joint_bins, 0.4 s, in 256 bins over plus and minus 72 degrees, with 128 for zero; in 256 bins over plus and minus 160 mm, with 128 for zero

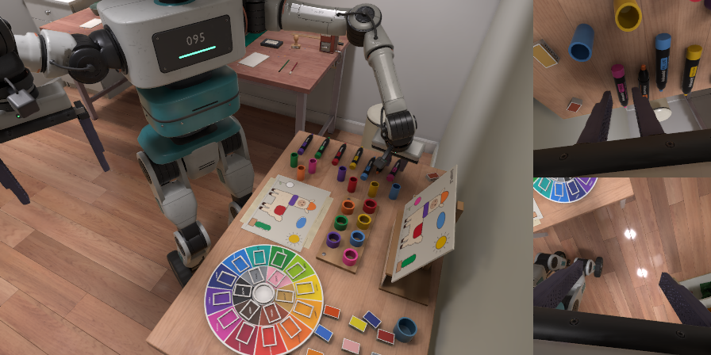R joints -2 114 22 115 -60 96 -149, 336 -381 337, 0 0 -100, 0 -100 0, 128. L joints 92 37 -123 68 -96 84 -37, 508 433 52, -17 47 -86, -94 -33 1, 33. Torso joints 376. Base. Camera 912 -332 759, -59 41 -70, 59 81 -2

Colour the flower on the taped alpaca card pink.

128 128 128 128 128 128 128 255 125 126 128 125 128 126 128 66 128 128 128 128
